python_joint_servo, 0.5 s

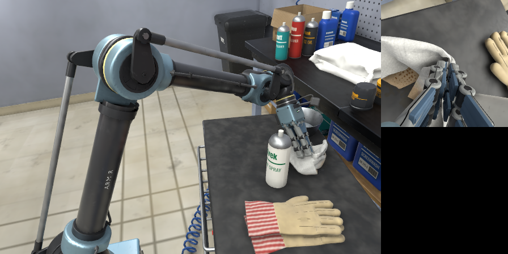R joints -27 28 115 -36 96 -107, 952 187 69, 16 -57 -80, -76 -59 27, 4. Camera 511 -440 644, 11 84 -54, 98 -19 -10
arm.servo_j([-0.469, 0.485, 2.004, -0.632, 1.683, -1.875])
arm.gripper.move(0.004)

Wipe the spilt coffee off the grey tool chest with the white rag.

arm.servo_j([-0.442, 0.587, 1.943, -0.639, 1.668, -1.896])
arm.gripper.move(0.000)
